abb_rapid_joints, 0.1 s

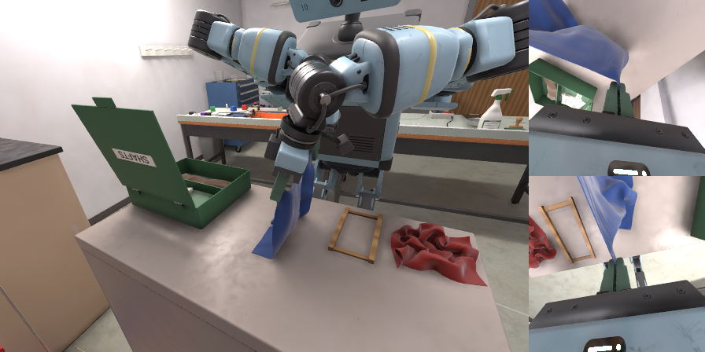R joints 140 16 -107 119 108 -71 97, 355 -19 181, -1 0 -100, -1 -100 0, 2. L joints 129 12 -109 72 120 -63 162, 574 -19 179, 0 -34 -94, 94 31 -12, 2. Torso joints 418. Base. Camera 943 169 420, -78 -45 -44, -48 88 -5
T_ROB_R: MoveAbsJ [140.3,15.6,-106.5,118.6,107.8,-71.0,96.8], vmax, fine, tool0;
T_ROB_R: g_MoveTo 1.9;
T_ROB_L: MoveAbsJ [129.5,11.5,-108.7,72.3,120.3,-63.3,162.3], vmax, fine, tool0;
T_ROB_L: g_MoveTo 1.9;
Set_torso [417.5];
Set_base [0.0,0.0,0.0];

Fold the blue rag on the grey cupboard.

T_ROB_R: MoveAbsJ [139.3,13.3,-107.5,117.5,106.7,-69.6,97.9], vmax, fine, tool0;
T_ROB_R: g_MoveTo 0.4;
T_ROB_L: MoveAbsJ [128.6,13.0,-109.2,73.7,119.5,-62.3,161.9], vmax, fine, tool0;
T_ROB_L: g_MoveTo 2.1;
Set_base [0.0,-0.1,0.0];
